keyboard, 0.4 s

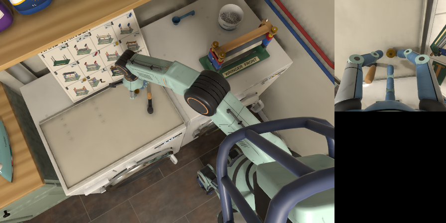R -143 1076 432, 0 100 0, 17 0 99, 38, tips 0 -27 147, 24 13 147, -23 14 147. Base. Camera 1125, 0 96 29, 100 0 0

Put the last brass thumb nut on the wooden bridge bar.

> a2 f25 s1 x1
